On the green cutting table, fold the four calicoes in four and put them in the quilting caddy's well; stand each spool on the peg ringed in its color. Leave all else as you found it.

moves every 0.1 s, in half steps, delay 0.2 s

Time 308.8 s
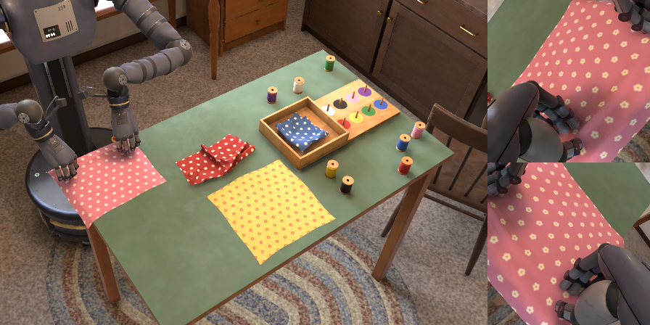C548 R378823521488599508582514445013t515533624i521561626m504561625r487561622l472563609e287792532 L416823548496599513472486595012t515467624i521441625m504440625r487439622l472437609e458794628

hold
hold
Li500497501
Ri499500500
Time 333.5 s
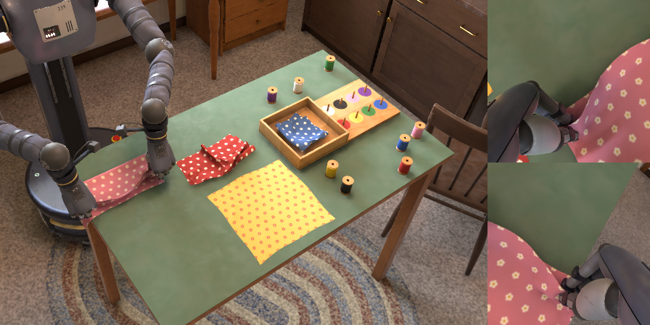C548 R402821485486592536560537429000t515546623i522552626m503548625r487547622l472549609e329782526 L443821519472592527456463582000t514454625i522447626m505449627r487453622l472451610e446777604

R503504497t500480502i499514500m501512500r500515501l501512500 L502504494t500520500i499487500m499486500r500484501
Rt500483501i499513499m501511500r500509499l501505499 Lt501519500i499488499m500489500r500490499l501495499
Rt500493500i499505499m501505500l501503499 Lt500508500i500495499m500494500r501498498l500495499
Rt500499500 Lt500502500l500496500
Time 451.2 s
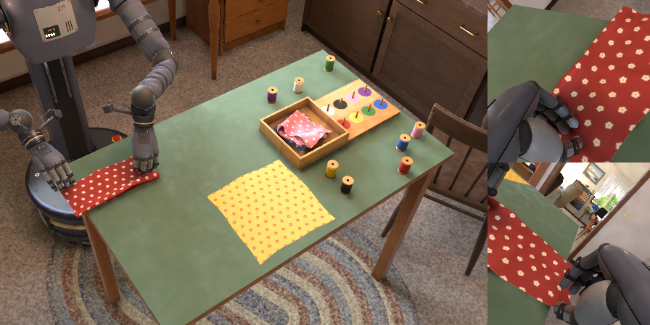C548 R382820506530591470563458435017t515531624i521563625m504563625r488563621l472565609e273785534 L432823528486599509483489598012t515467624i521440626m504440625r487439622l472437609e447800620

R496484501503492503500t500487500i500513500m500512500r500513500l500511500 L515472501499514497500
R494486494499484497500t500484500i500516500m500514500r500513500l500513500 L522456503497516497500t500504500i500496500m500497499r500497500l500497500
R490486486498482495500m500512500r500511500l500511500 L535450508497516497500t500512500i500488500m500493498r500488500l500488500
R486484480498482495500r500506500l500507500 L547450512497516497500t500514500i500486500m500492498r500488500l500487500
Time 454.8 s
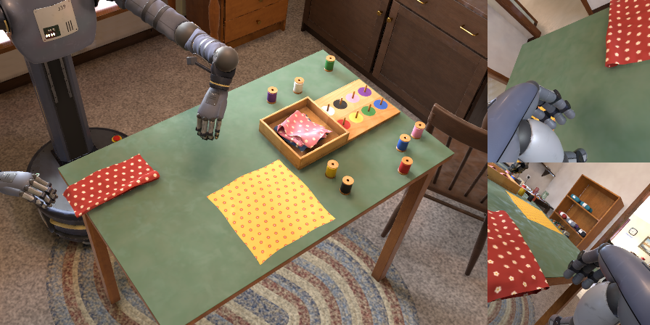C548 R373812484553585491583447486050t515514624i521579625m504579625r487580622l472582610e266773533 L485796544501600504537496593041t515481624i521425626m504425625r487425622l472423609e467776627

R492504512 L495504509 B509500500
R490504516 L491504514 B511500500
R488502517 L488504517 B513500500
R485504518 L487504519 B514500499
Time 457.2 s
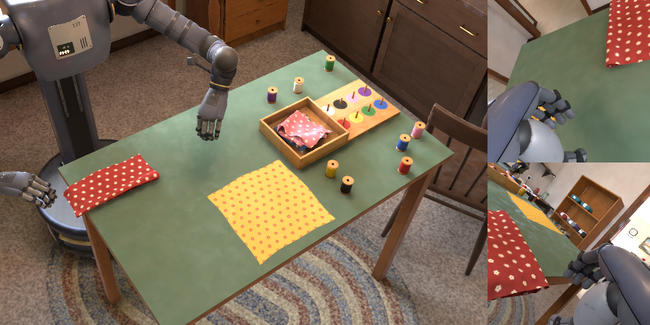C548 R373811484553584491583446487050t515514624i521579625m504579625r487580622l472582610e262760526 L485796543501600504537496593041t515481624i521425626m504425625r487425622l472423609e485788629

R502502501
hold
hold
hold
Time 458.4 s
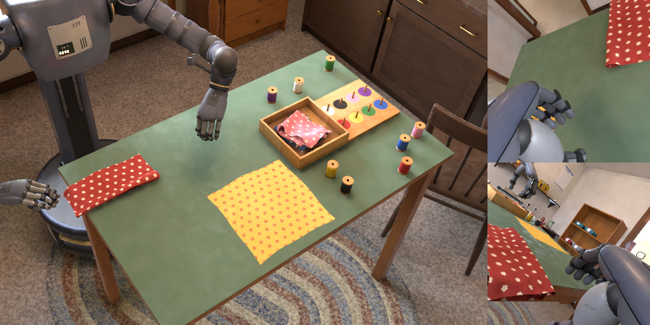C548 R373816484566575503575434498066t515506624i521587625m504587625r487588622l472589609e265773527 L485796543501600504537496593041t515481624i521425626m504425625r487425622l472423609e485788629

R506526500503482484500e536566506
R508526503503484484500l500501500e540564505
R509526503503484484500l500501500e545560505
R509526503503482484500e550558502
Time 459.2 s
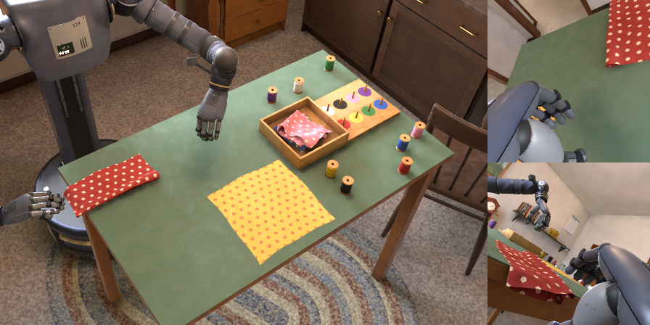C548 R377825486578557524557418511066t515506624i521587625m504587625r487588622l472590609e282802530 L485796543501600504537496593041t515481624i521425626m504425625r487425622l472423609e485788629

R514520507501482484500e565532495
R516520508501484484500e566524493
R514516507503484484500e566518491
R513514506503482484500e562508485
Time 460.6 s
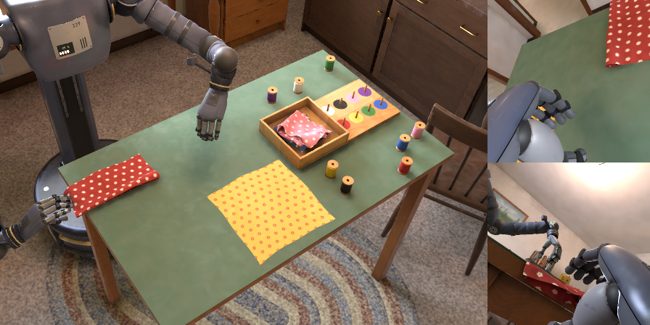C548 R383831490581534548530406517066t515506624i521587625m504587625r487588622l472590609e311812526 L485796543501600504537496593041t515481624i521425626m504425625r487425622l472423609e485788629

hold
hold
hold
R514504507
R528504516499500497500
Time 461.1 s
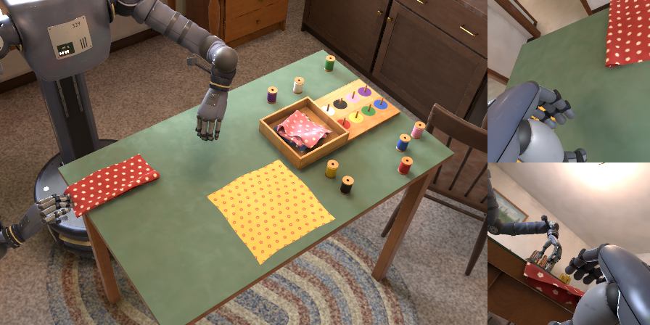C548 R383831490581534548530406517066t515506624i521587625m504587625r487588622l472590609e310813527 L485796543501600504537496593041t515481624i521425626m504425625r487425622l472423609e485788629

R533502522
R530502519
R528500518
R524500517
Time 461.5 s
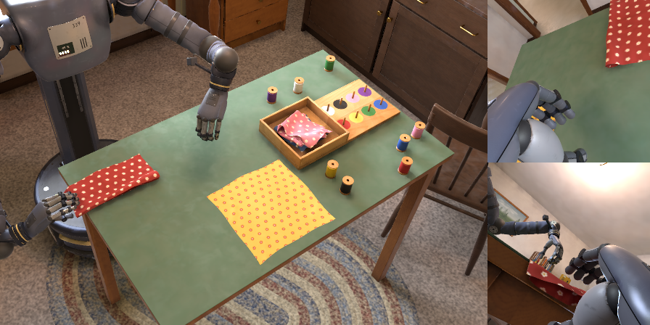C548 R387831493581534547529406518066t515506624i521587625m504587625r487588622l472590609e311814528 L485796543501600504537496593041t515481624i521425626m504425625r487425622l472423609e485788629

R513498511
R504494501t500501500r500498500l500498500
R497492497t500506500i500497500m500498500
R497492497t500503500m500497500r500497500l500496500
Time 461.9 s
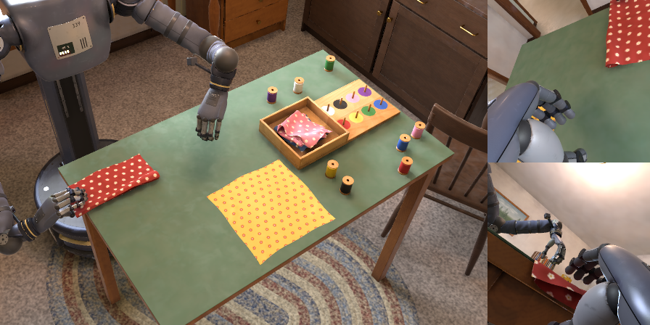C548 R392830496581534548529406518066t515506624i521587625m504587625r487588622l472590609e312816530 L485796543501600504537496593041t515481624i521425626m504425625r487425622l472423609e485788629

R496494499t500504500m500498500r500496500
R497494497t500510500i500494500m500496500r500495500l500496500
R499494497t500504500i500495500m500495500
R498494499t500505500m500498500r500495500l500496500
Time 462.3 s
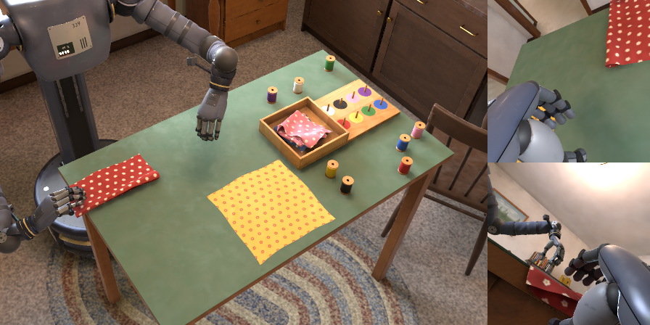C548 R391828496581534547529406518060t515510624i521585625m504585625r487585622l472586609e311816530 L485796543501600504537496593041t515481624i521425626m504425625r487425622l472423609e485788629

R498494499t500501500i500497500m500497500r500497500
R498494499t500502500i500498500m500499500r500495500l500495500
R498494499t500509499i500495500m500497500r500496500l500496500
R498494499t500504500i500495500m500495500r500495500l500495500
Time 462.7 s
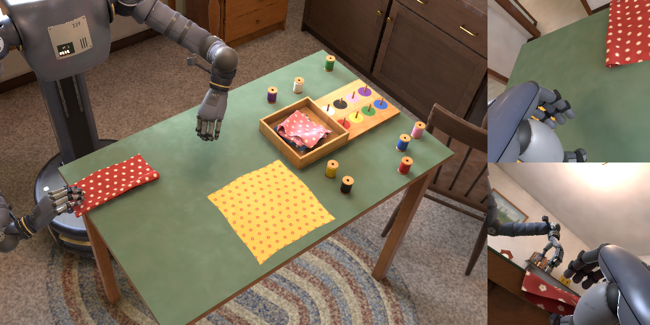C548 R390826495581534547529406518049t515516624i521579625m504581625r488579622l472581609e310816530 L485796543501600504537496593041t515481624i521425626m504425625r487425622l472423609e485788629

R499494497i500495500
R499494497t500502500i500495500m500495500r500496500l500496500
R498492499m500495500
R498494499t500504500i500495500m500495500r500496500l500496500
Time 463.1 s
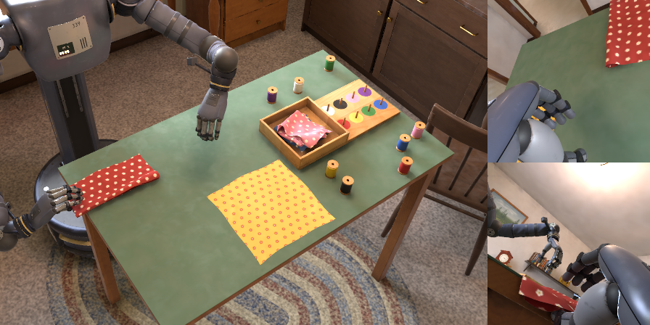C548 R390825495581534547529406518039t515521624i521574625m504576625r488574622l472575609e309816530 L485796543501600504537496593041t515481624i521425626m504425625r487425622l472423609e485788629

R498494499i500497500m500495500r500497500
R501492498t500503500i500496500m500495500r500495500l500495500
R501492498t500504500i500497500m500495500
R498494499t500504499i500497499m500499500r500495500l500495500
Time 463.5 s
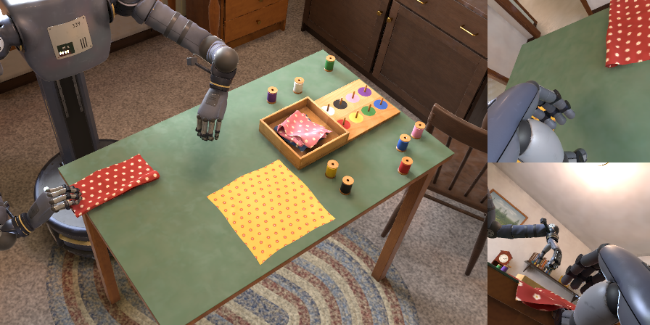C548 R389823495581534547529406518029t515525624i521568625m504570625r488569622l472571609e308815530 L485796543501600504537496593041t515481624i521425626m504425625r487425622l472423609e485788629

R498494499t500511497i500494498m500498499r500495500l500495500e489492496
R500494500t499503500i500496500m500495500
R502496501i500498501m500496500r500497500
R503502503t500499502i500499501m500496501r500496500l501496500
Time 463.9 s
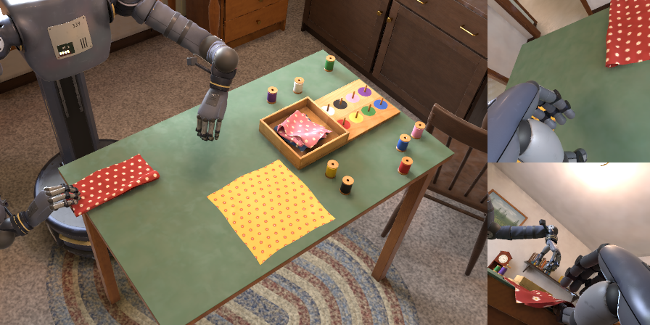C548 R389821495581534547529406518019t516531623i521564624m504566625r488564622l472565609e307815530 L485796543501600504537496593041t515481624i521425626m504425625r487425622l472423609e485788629

R505506504t500502500i500496500m500496500
R505508504t500504500i500495500m500495500r500495500l500495500
R504510501t500505500i500495500m500495500r500495500l500496500
R500510500i500495500m500495500r500495500l500496500
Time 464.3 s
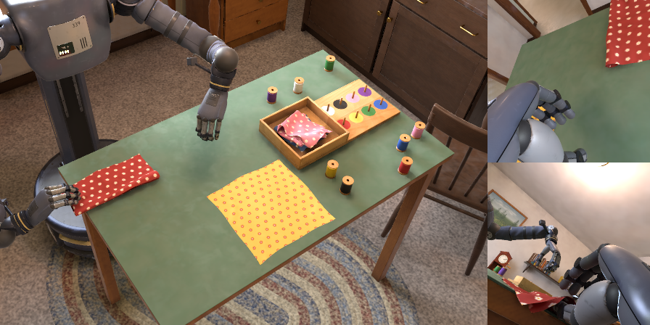C548 R390821495581534547529406518013t515532624i521560625m504561625r488559622l473561609e306814530 L485796543501600504537496593041t515481624i521425626m504425625r487425622l472423609e485788629

Rt500504500i500495500m500495500r500495500l500495500
Rt500504500i500495500m500495500r500495500
Rt500504500i500495500m500495500r500494500l500495500
Rt500505500i500494499m500495500l500495500
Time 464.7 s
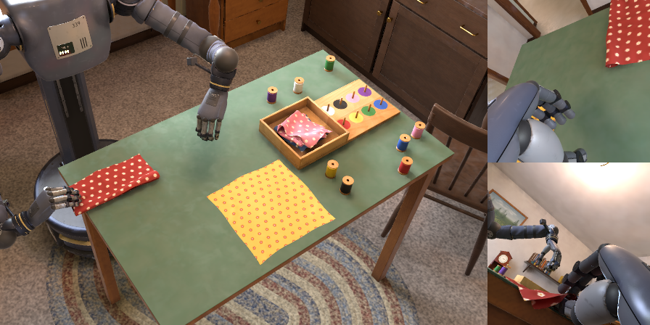C548 R390822495581534547529406518003t515537624i521555625m504555625r488554622l472556609e307815530 L485796543501600504537496593041t515481624i521425626m504425625r487425622l472423609e485788629

Rt500507500m500494500
Rt500507499i500496499m500498499
Rt501516495i499491497m501495497
Rt502524491i498486495m501492496
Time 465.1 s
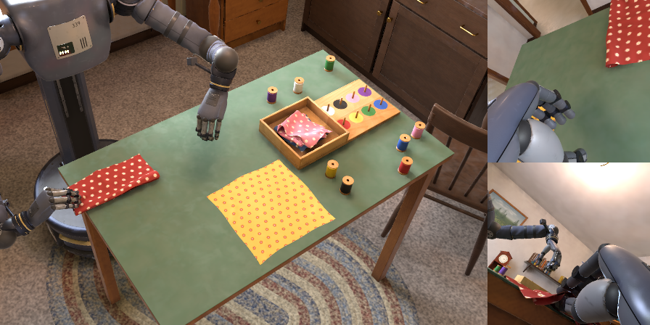C548 R390822495581534547529406518000t515537626i521551626m504551627r487547622l472550609e307815530 L485796543501600504537496593041t515481624i521425626m504425625r487425622l472423609e485788629

Rt503528488i498484493m501491495
Rm501491496
hold
hold
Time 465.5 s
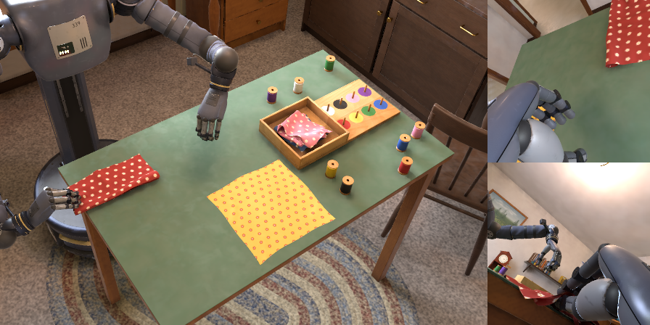C548 R390822495581534547529406518000t514537626i520550625m504550626r488547622l472549609e307815530 L485796543501600504537496593041t515481624i521425626m504425625r487425622l472423609e485788629

hold
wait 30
R504496501495500509500
R506490502490498516500
R507486504487498519500
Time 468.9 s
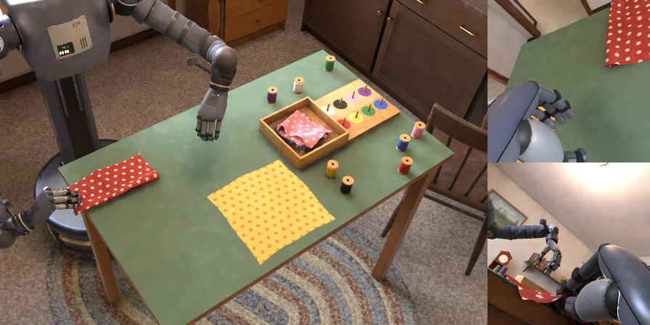C548 R390822495581534547529406518000t515537626i521549625m505548626r488547622l472549609e307815530 L485796543501600504537496593041t515481624i521425626m504425625r487425622l472423609e485788629

R509484505487500519500
R510482508489500520500
R512480508489500520500
R516476510487500519500
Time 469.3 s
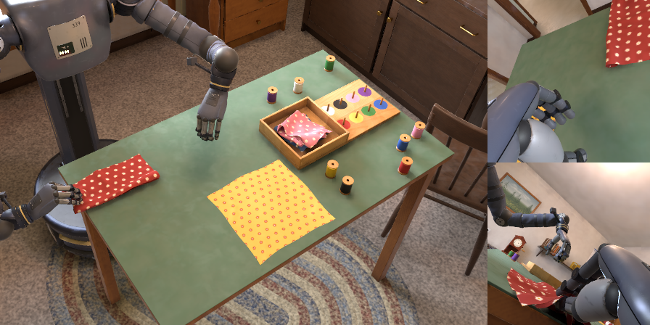C548 R391819496575549544542413526000t515537626i521549625m505548626r488547622l472549609e303812528 L485796543501600504537496593041t515481624i521425626m504425625r487425622l472423609e485788629

R519474513487500519500
R522474516488500517500
R522476516490498518500
R524478517489498520500
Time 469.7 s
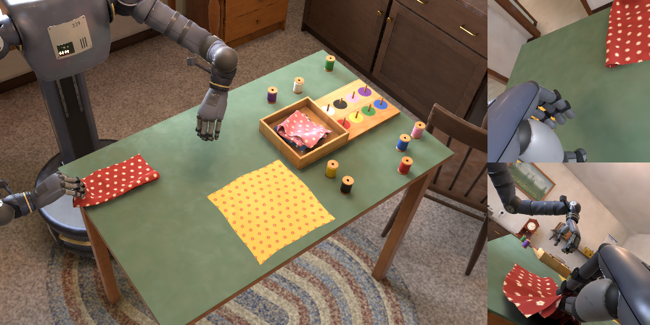C548 R394814498567563539554423534000t515537626i521549625m505548626r488547622l472549609e299808526 L485796543501600504537496593041t515481624i521425626m504425625r487425622l472423609e485788629

R526478517487500519500e496470473
R528480518487500519500
R528480518487500519500
R529482520488500517500
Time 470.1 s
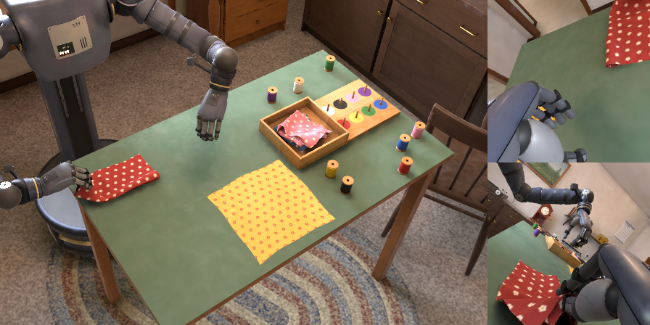C548 R399809502557575534563434541000t515537626i521549625m505548626r488547622l472549609e298803521 L485796543501600504537496593041t515481624i521425626m504425625r487425622l472423609e485788629

R531484521488500517500
R533488522489498520500
R533488522489498520500
R533490522487500519500
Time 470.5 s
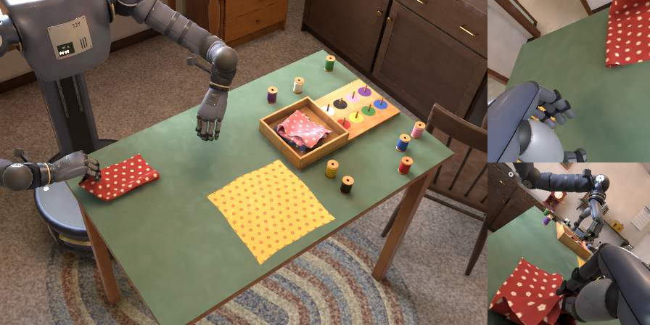C548 R405806506546585527571447547000t515537626i521549625m505549626r488547622l472549609e301798517 L485796543501600504537496593041t515481624i521425626m504425625r487425622l472423609e485788629

R532492524487500519500
R532494524487500519500
R532496524488498517500
R535500522488500517500
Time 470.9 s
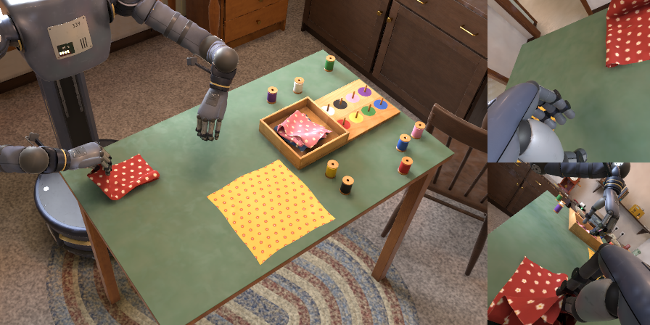C548 R411804510534592520577461551000t515537626i521549625m505549626r488547622l472549609e308794512 L485796543501600504537496593041t515481624i521425626m504425625r487425622l472423609e485788629

R535502522489500520500
R534502524489500520500
R532504524487498519500
R532508524487498519500
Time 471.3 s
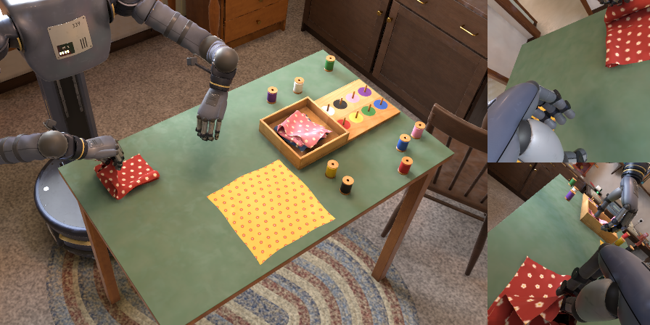C548 R418804515519598511581478554000t515537626i521549625m505549626r488547622l472549609e317790508 L485796543501600504537496593041t515481624i521425626m504425625r487425622l472423609e485788629

R533510522487500519500
R533510522488500517500
R531512521488498517500
R531516521487498519500
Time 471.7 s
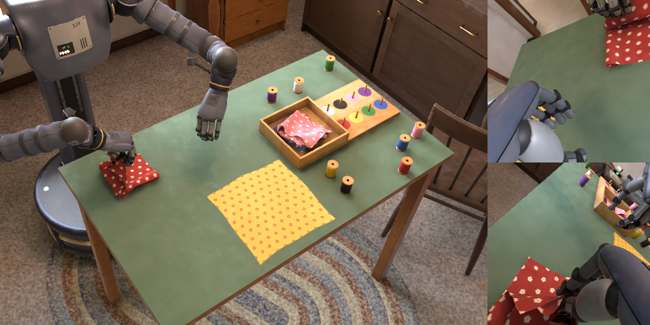C548 R424805519505600502583495556000t515537626i521549625m505549626r488547622l472549609e328786506 L485796543501600504537496593041t515481624i521425626m504425625r487425622l472423609e485788629

R529518520487500519500
R527518520487500519500
R527520520489500520500
R527522520489500520500
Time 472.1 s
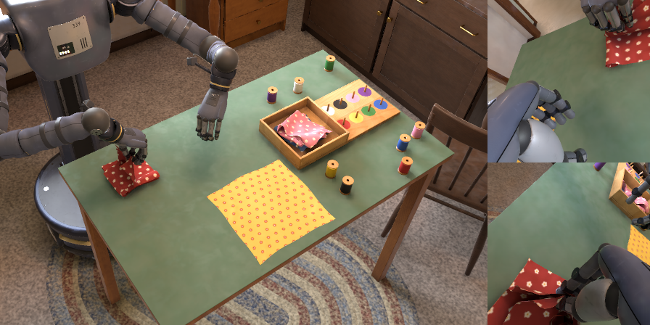C548 R429808523493600494582509557000t515537626i521549625m505549626r488547622l472549609e340783507 L485796543501600504537496593041t515481624i521425626m504425625r487425622l472423609e485788629

R526524517488498517500
R522524516488498517500e549478511
R520524515488498517500t503528489
R519524513488500517500
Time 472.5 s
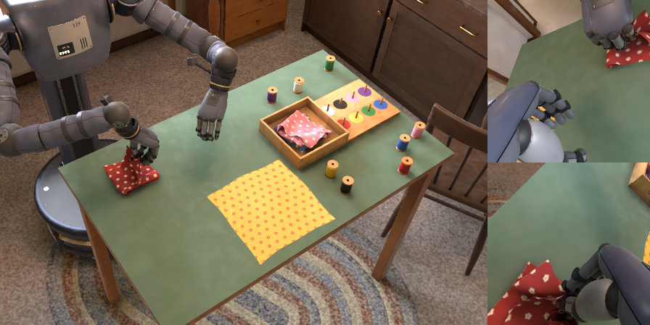C548 R435813527478596484579527555000t515537626i521549625m505548626r488547622l472549609e351780509 L485796543501600504537496593041t515481624i521425626m504425625r487425622l472423609e485788629

R515524512490500516500
R512520508
R509518505
R505514504
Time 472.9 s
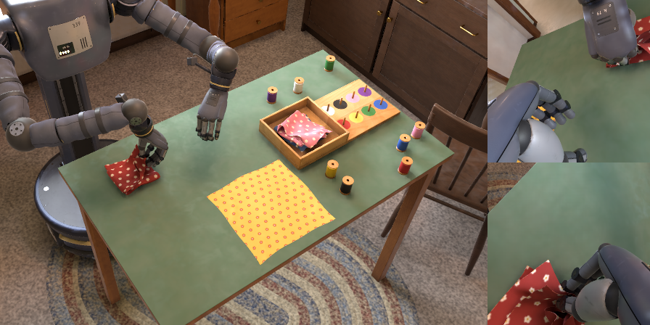C548 R438817529467591477574541553000t514537626i521549625m505549626r488547622l472549609e361777512 L485796543501600504537496593041t515481624i521425626m504425625r487425622l472423609e485788629

R503512503
hold
hold
R500502500
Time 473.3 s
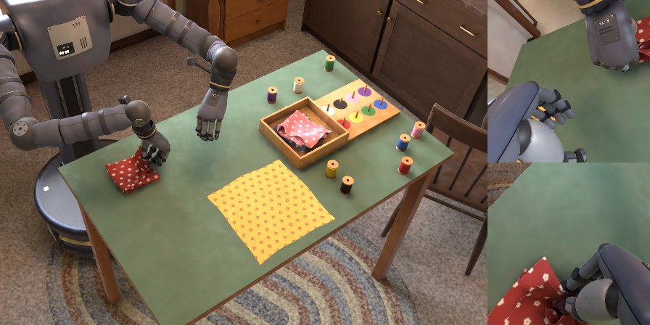C548 R439819530467591477574540553000t514537626i521549625m505549626r488547622l472549609e362778513 L485796543501600504537496593041t515481624i521425626m504425625r487425622l472423609e485788629

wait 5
R499500502i498487494
hold
R500502500
R500502500499500502500
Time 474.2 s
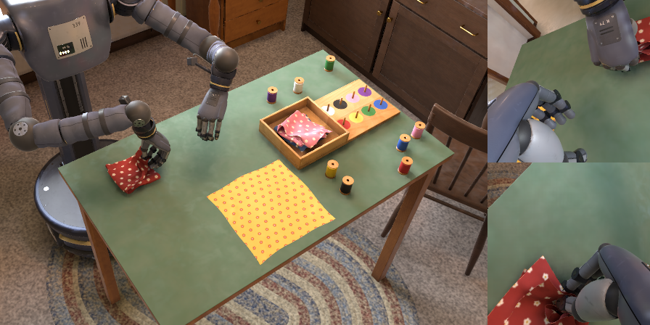C548 R439820530467591477574540553000t515537626i522549625m505549626r488547622l472549609e362778513 L485796543501600504537496593041t515481624i521425626m504425625r487425622l472423609e485788629

hold
R500502500
hold
hold
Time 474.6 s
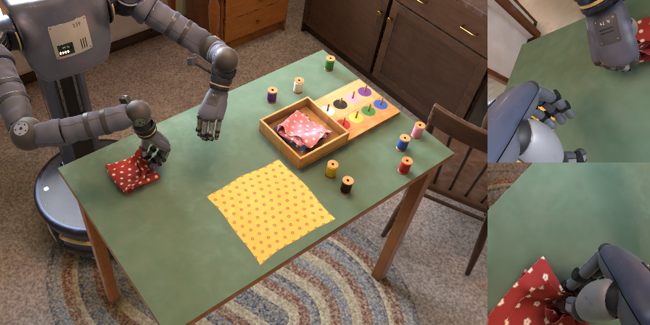C548 R439819530466591477574541553000t515537626i522549625m505549626r488547622l472549609e363778514 L485796543501600504537496593041t515481624i521425626m504425625r487425622l472423609e485788629

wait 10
Rt503526490i498489496m500495497r500501500l500501500
Rt502513495i499499499m499503499r500507500l498506501
Rt501497498i499511501m499513500r500515500l499514501
Rt500489499i499515500m499516500r500517500l500516500
Rt501486500i499516500m500514500
Rt500490500i499510499r500507500l501507499
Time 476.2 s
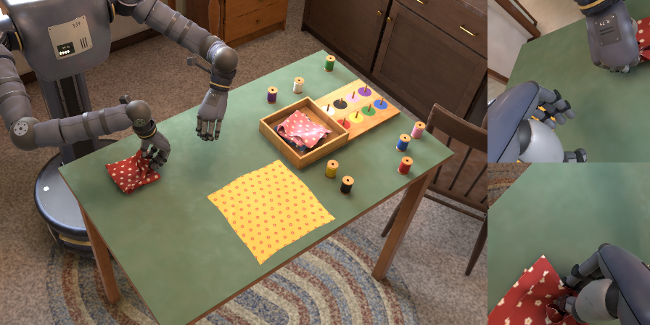C548 R439819530466591477574541553000t515540624i522553626m504553625r487554622l471555610e362778514 L485796543501600504537496593041t515481624i521425626m504425625r487425622l472423609e485788629

Rt500497500i500503500m500502500l501504500
hold
Ri500499500
hold
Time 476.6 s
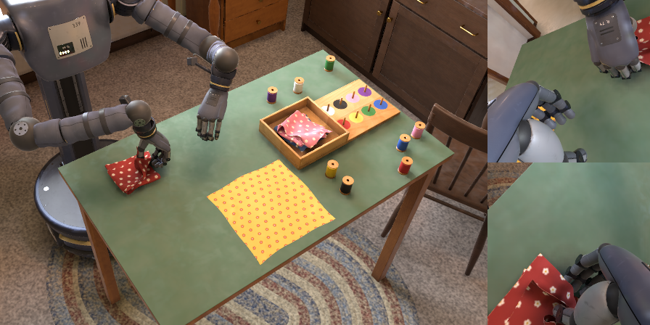C548 R439819530466591477574541553025t515527624i521567625m504567625r487567622l472568609e363778514 L485796543501600504537496593041t515481624i521425626m504425625r487425622l472423609e485788629

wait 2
R502502501501500498500
R503500503
R505496504501500496500
R508494507504500493500
R512494508507500492500
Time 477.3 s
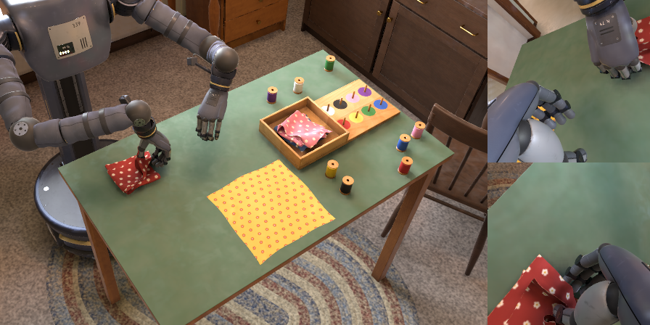C548 R439819531467592477575540553024t515527624i521566625m504566626r487567622l472569609e362778514 L485796543501600504537496593041t515481624i521425626m504425625r487425622l472423609e485788629

R514492509508500490500
R515488512508500488500
R515486512508500488500
R512482508508500490500
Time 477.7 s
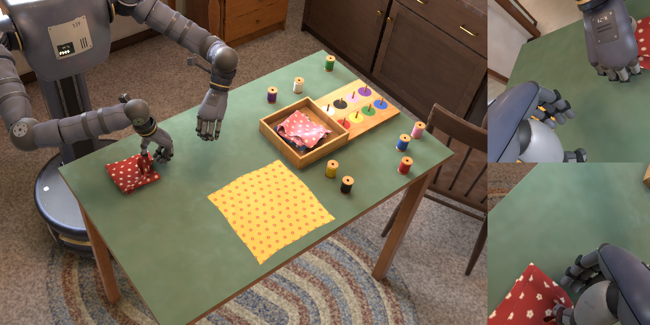C548 R442817532473595482577532555024t515527624i521566625m504566626r487567622l472569609e362779514 L485796543501600504537496593041t515481624i521425626m504425625r487425622l472423609e485788629

R510478508508500488500
R508480507508500490500
hold
hold
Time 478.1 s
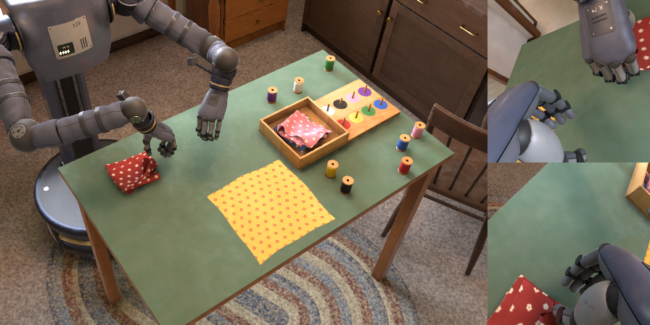C548 R445813535482597487579522557024t515527624i521566625m504566626r487567622l472569609e361780514 L485796543501600504537496593041t515481624i521425626m504425625r487425622l472423609e485788629

hold
R500502500
hold
hold
